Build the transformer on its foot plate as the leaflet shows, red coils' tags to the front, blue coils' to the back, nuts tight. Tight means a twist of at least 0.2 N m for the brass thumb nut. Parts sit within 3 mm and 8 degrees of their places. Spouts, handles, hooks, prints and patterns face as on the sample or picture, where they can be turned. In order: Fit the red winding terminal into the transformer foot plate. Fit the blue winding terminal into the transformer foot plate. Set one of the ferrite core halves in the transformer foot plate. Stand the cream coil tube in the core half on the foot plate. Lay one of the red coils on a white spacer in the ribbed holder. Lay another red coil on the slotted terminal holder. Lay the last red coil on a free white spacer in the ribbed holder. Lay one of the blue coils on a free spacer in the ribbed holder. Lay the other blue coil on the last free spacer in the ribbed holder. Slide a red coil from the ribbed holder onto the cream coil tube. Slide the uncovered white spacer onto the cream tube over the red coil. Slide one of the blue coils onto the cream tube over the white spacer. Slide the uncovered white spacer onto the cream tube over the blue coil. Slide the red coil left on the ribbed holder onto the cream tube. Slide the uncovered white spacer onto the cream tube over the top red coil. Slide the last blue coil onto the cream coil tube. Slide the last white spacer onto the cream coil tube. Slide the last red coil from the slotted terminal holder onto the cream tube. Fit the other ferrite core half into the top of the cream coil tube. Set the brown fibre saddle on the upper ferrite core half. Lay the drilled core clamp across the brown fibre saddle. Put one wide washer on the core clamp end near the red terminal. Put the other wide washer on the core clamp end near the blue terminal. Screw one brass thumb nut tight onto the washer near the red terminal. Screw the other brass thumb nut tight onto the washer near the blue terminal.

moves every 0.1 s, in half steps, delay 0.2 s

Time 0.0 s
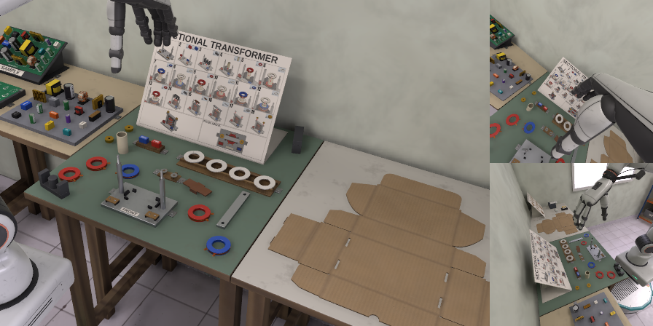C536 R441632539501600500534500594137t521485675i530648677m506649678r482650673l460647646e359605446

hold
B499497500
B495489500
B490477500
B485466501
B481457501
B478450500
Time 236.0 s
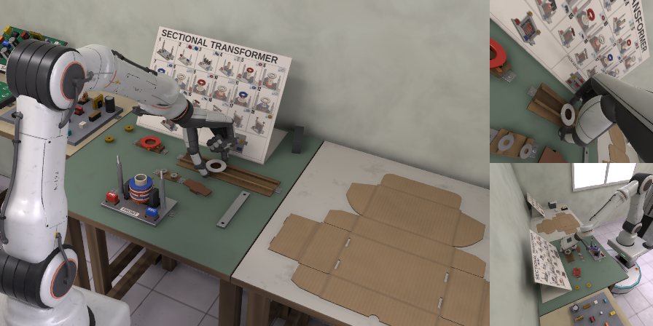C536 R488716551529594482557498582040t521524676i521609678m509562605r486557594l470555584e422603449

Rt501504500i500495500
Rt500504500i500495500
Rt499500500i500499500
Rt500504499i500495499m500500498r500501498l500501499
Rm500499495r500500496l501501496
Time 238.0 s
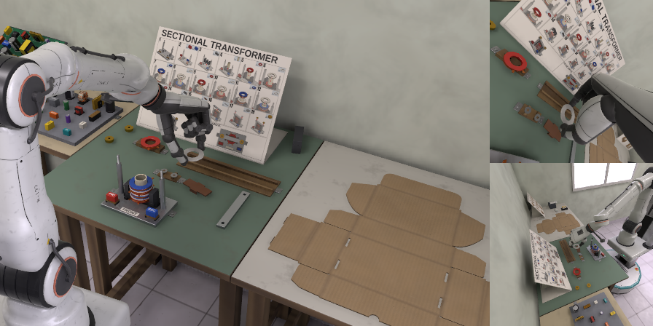C536 R469698535531594485553496584032t521530676i522603678m509563594r486559584l469558576e411599419

R425484434497496503500
R428486436497496503500
R434488442497496503500
R454502458
R473518475497498503500
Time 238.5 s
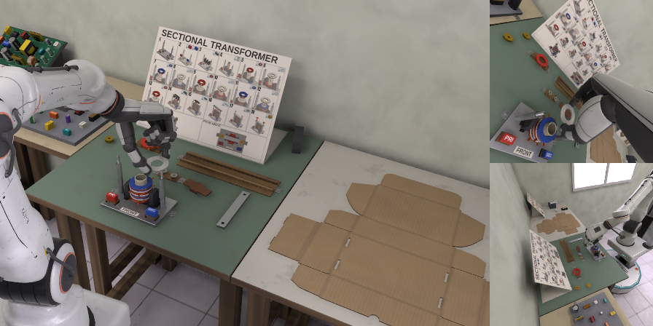C536 R449694518532594487550496587032t521530676i522603678m509563594r486559584l469558576e411603395

R489524489
R496518499
R500510500
hold
R500498500500500500500
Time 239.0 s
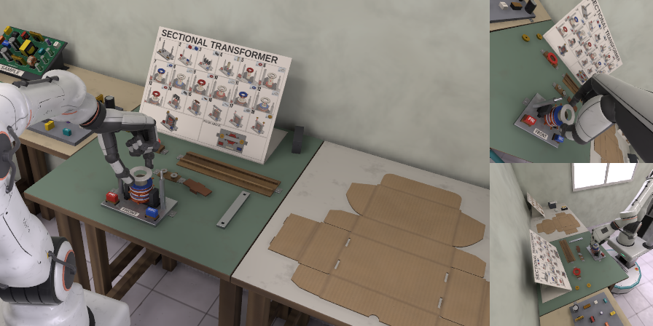C536 R444698513531594486548497588032t521530676i522603678m509563594r486559584l469558576e412603393

hold
hold
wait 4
R502500501
hold
hold
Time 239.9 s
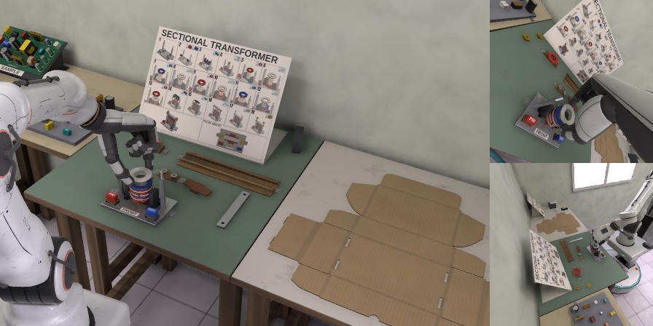C536 R444698513531594486548498588032t521530676i522603678m509563594r486559584l469558576e412603393

hold
R502504501
R502510501
R500512500
R500512500
R500512500
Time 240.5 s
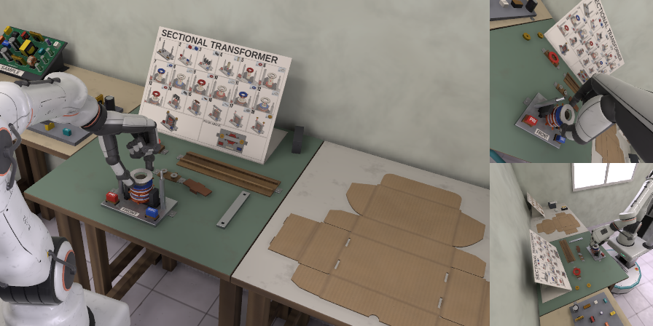C536 R444700513531594486548498587032t521530676i522603678m509563594r486559584l469558576e412603394

R500512500
R500512500
R501510498
R501506498
hold
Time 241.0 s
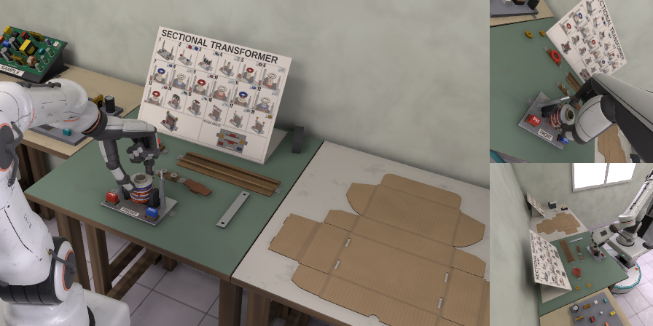C536 R444703514531594485548498588032t521530676i522603678m509563594r486559584l469558576e412602396

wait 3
Rt500503500i500498500
Rt500499500i500499500
Ri500501500
Rt500498500i500502500
Rt500498500i500503500
Rt500497500i500503500
Rm500499503r500499502l500499502
Ri500502500m500499507r500499506l500500503
Rt500499500m500499508r500499507l500500504
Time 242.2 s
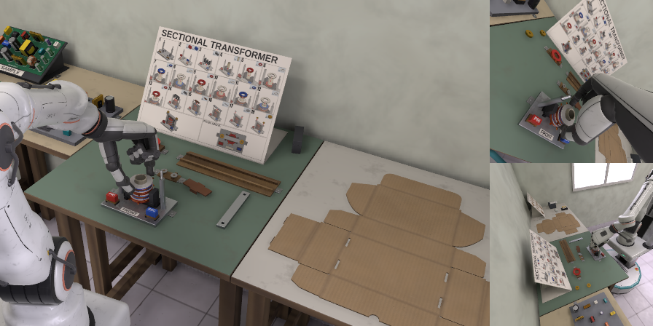C536 R444703513531594486548498588037t521527676i521607678m509563594r486559584l469558576e412603396

Rm500500507r500499506l500500504
R502492501t500499500r500500503
R502480501m500500502r500500502l500500502
R500474500m500500501r500500502l501500502
R501476498m500500501
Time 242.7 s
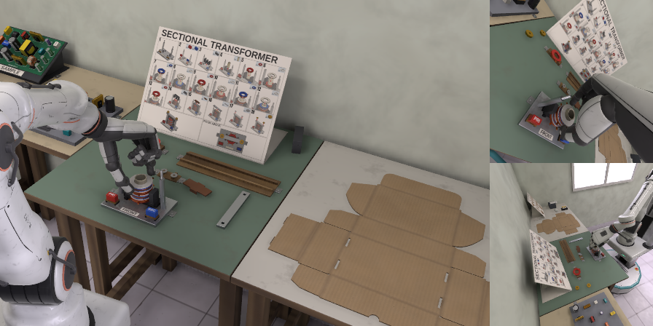C536 R444702514531594486548498587039t521525676i521608678m509562604r486557592l469557582e412603395

R500482500l501499501
R500488500
R500494500l500499501
Rl501499501
hold
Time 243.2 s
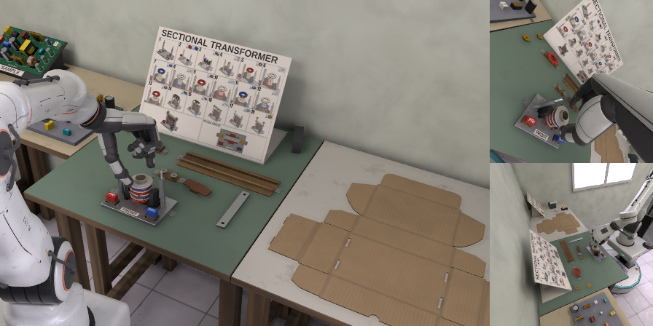C536 R444697514531594486548497588039t521525676i521608678m509562605r486557594l469557583e412603393

hold
R502482505
R502468518501500503500t500498500i500502500
R498472549503500508500
R499488581506502513500
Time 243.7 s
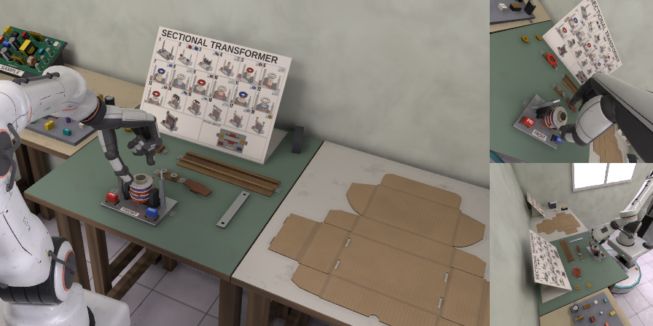C536 R444693515530594486548497588039t521525676i521608678m509562605r486557594l470556584e412603394

R499496601508502514500
R498496604509502514500
R498494604511502515500
R497494606511502515500
R498496604511502515500
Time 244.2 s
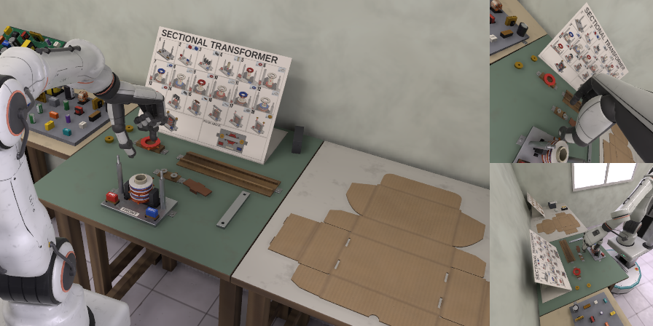C536 R442691542517598491550499586042t521523676i521610678m509562605r486557594l470556584e412599417

R499498603513502516500
R498514598514502514500
R498536587513502511500
R499560562510500508500
R500572532507500505500
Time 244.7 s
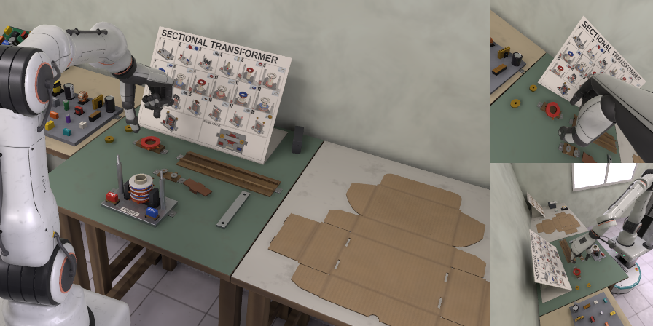C536 R441695570504600499552499585042t521523676i521610678m509562605r486557594l470556584e414601441

R500560511
R500540500
R501524496
R501512496
hold
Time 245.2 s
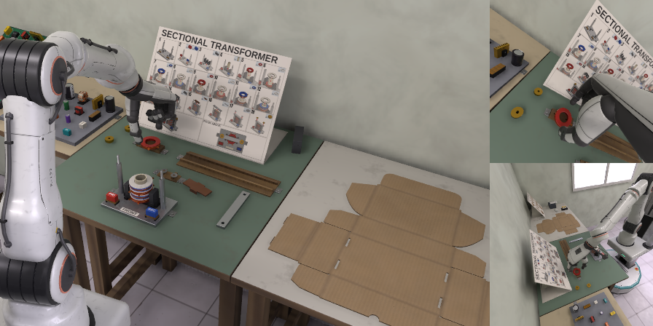C536 R441709574502600501552498585042t521523676i521610678m509562605r486557594l470556584e415603449

R499500497
hold
hold
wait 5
R501506498502502501500
R503514499502504501500
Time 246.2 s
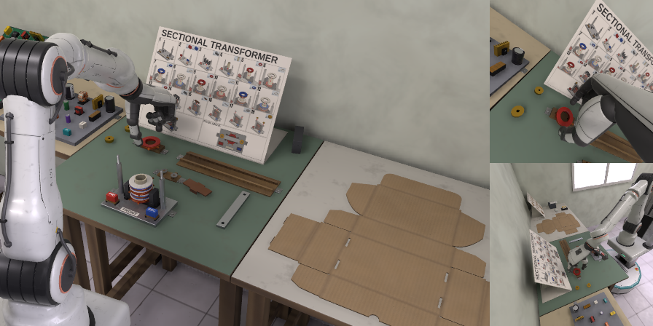C536 R441710574502600502552498585042t521523676i521610678m509562605r486557594l470556584e415603449

R503520499
R501520498
R501516498
R501510498
hold
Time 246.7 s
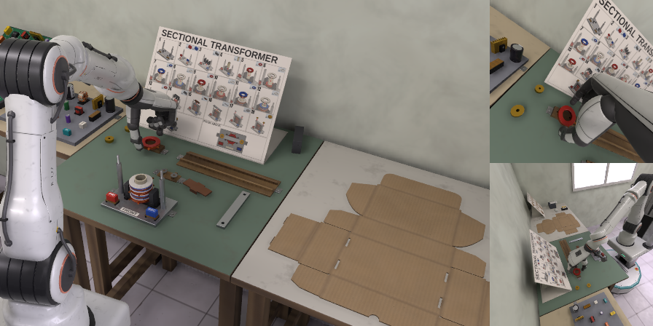C536 R441715575501600502553497584042t521523676i521610678m509562605r486557594l470556584e416604451

hold
hold
Rt500506500i500495500
hold
Ri500495500
Rt500504500i500495500
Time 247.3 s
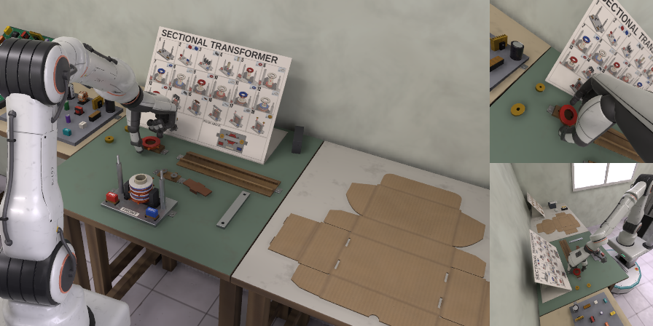C536 R441716575502600502554497584038t521526676i521608678m509562605r486557594l470556584e416604452

Rt500504500i500495500
Ri500495500
Rt500502500i500497500r500500499
Rt501506499i501493499m500500497r500500497l500500498
Rt501511498i501488498m500500495r500500496l501500496
Rt501512498r500500496
Rt501513498i501487498m500500495r500500496l501501496
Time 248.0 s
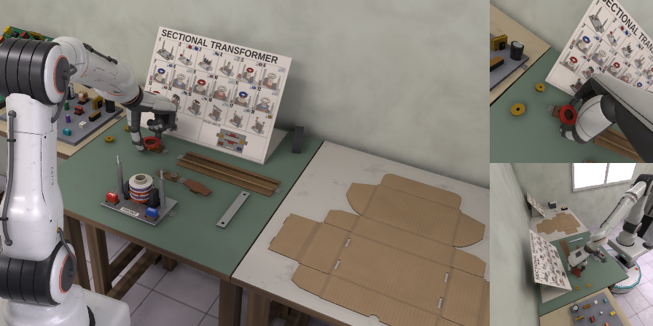C536 R441715575502600502554497584031t521530677i522603678m509562603r486557593l470556583e416604452

Rm500500496r500500496l501501496
Rm500500496r500500496
Rm500500496r500501496l500501497
R501492498m500500496r500501496l500501497
R501480498m500500496r500501496l500501497
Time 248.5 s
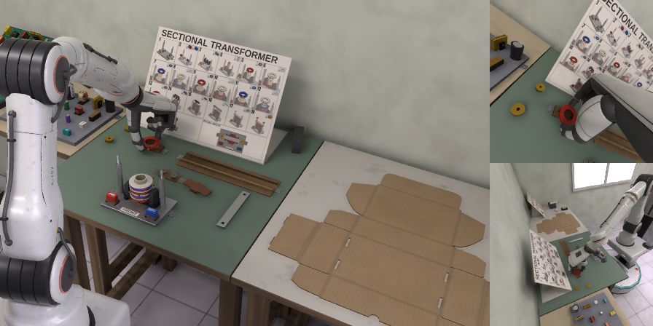C536 R441716575502600502554497584030t522531677i522602678m509562596r486557586l470557577e416604452

R503458493500504500500m500500496r500501496l500501497
R509438482500508500500
R521434463500514500500t500513498m500502497r499502498l500501498
R534444440499522502500
R542462424499530502500
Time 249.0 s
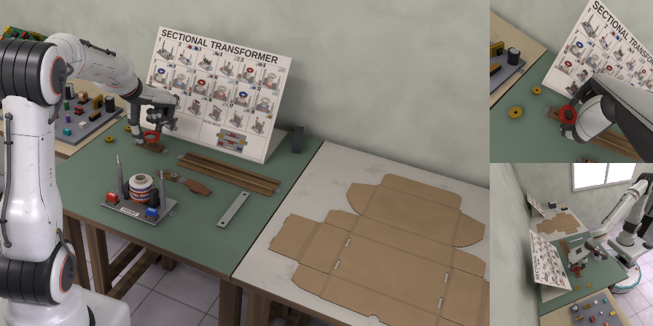C536 R442706572502600503557497582030t522531677i522602678m509562590r486558581l469559573e415602444

R543476416498534499500i501487497r499502499
R539484412496534499500
R528486412498534499500
R515486411498536499500
R502486413496534499500
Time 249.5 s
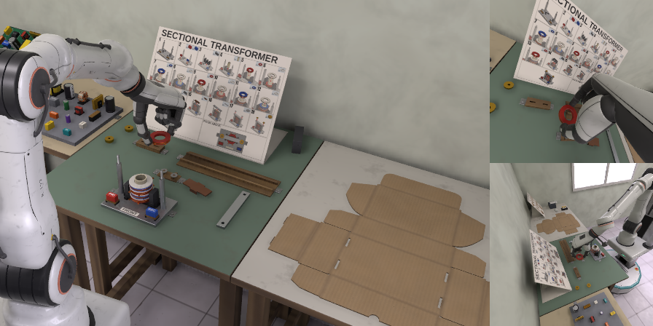C536 R453697551501600503578497562031t521531677i521602678m509564589r485560579l469559572e413599427

R489486412496534499500
R477486411496534500500
R468488410496534500500
R467488414496534500500
R472496429496528500500
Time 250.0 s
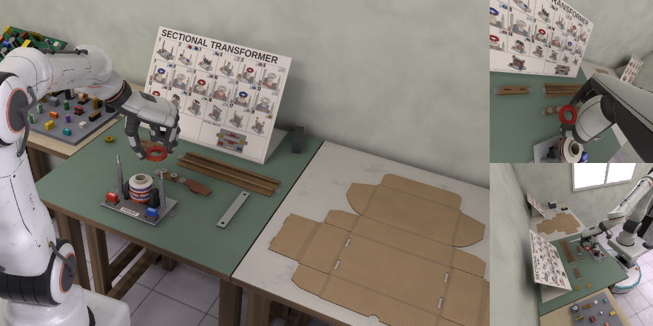C536 R450694527502600503594497533031t521531677i521602678m509564589r485561579l469559572e411600409

R481512454496518500500
R492522477
R498522493
R501514498497502501500
R500506500497502501500
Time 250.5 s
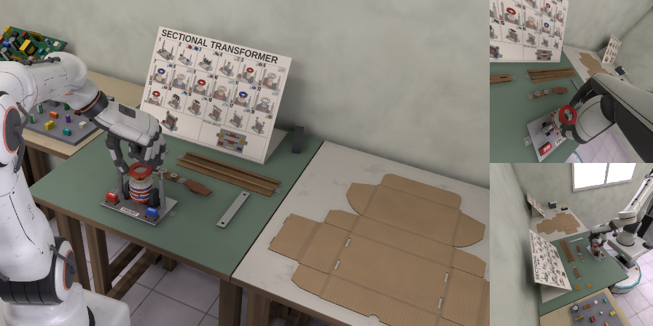C536 R444695513503600502599497516031t521531677i521602678m509564589r485561579l469559572e412600404

hold
hold
hold
hold
hold
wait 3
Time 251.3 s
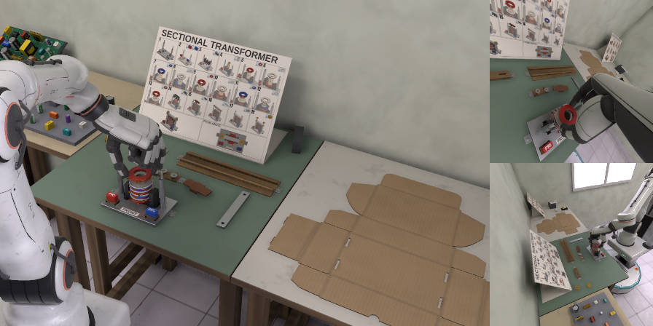C536 R444697513502600500599498515031t521531677i521602678m509564589r485561579l469559572e412600405

hold
R502500501
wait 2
Rt499513497
hold
R500502500503498499500
R502506501503496499500
R503508499
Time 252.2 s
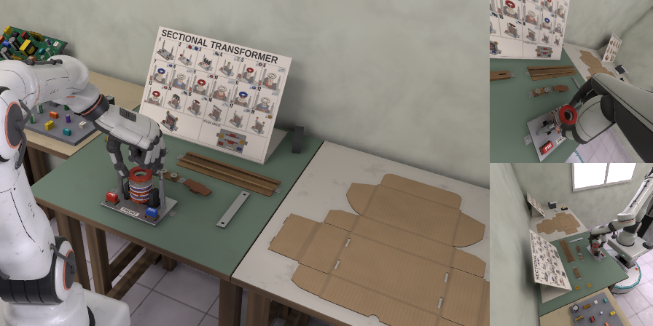C536 R445697513502600500599498515031t520531676i521602678m509564589r485561579l469559572e412600405

R500508500
R500510500
R500510500
R501510498
R501508498
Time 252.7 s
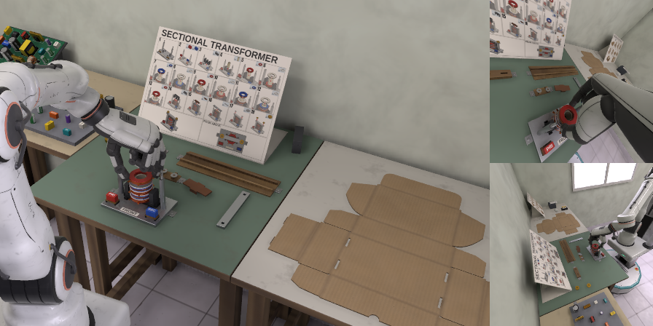C536 R445700514503600501598497517031t520531676i521602678m509564589r485561579l469559572e412600406

hold
R500502500
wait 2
Rt501510499i501490499
Rt500503500i500497500
Rt500499500i500501500
Rt500499500i500501500
Rt500498500i500502500
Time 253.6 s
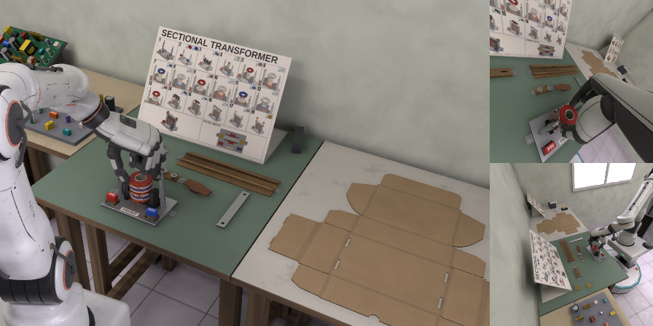C536 R444701514503600501598497517032t519530676i521603678m509564589r485561579l469559572e412600406

Rt500498500i500502500
Rt500496500i500503500
Rm500499503r500499502l500499502
Rt501498500m500498509r501499505l500498505
Rt502499500i501501500m500497511r501498505l500497508
R503496499m500499510r501498509l500499506
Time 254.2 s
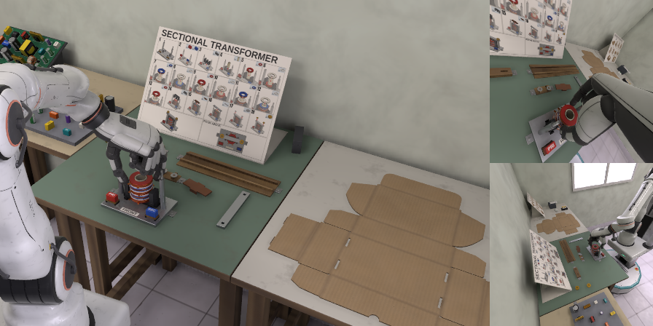C536 R444702514503600501598497517038t519526676i521607678m509563590r485560581l469559573e412600406

R503488499m500500507l500500503
R500478500m500501505r499500505l501500502
R500478500r499500503l501500502
R501482498r499500503l501500502
R500486500m500500501l501500502
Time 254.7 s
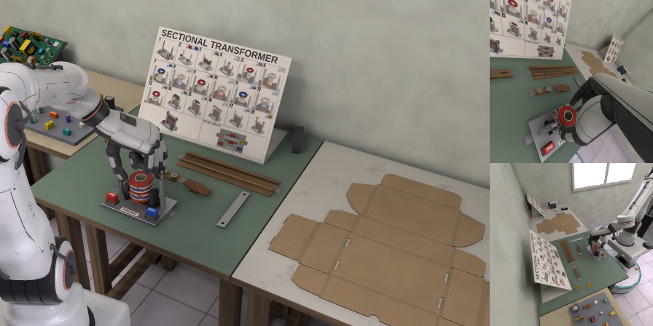C536 R445698514503600501598497517038t521525676i522608678m509562604r486558591l469557580e412600405

R500490500l501500502
Rl500499502
hold
Rl500499501
hold
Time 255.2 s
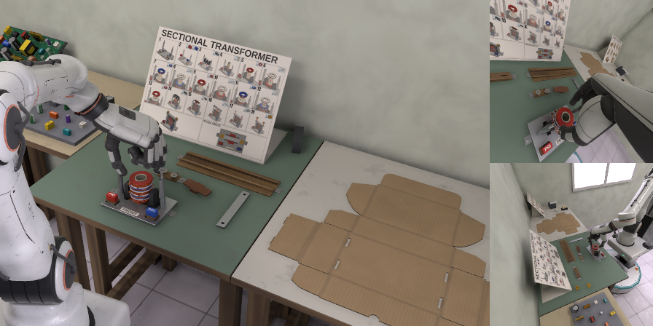C536 R444696514503600501598497517038t521525676i522608678m509562605r485558593l469555584e412600404

Rl501500501
Rt500495501i499506501
Rt500483502i499519502
Rt500470501i500529500
Rt500466498i501532497
Rt500475497i501522496
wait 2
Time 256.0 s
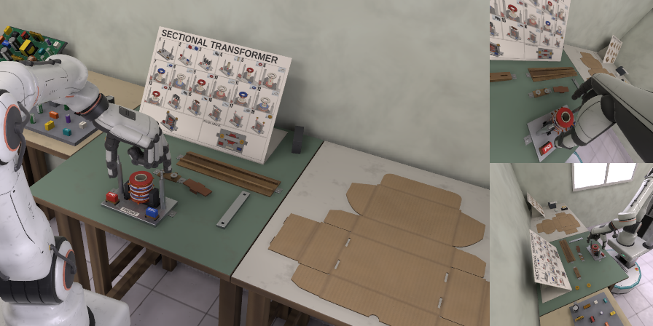C536 R444696514503600501598497517089t521492677i521642678m509562605r485558593l470556585e412600404

hold
hold
hold
hold
R506484502
R515470506500496500500t500508502i500491502
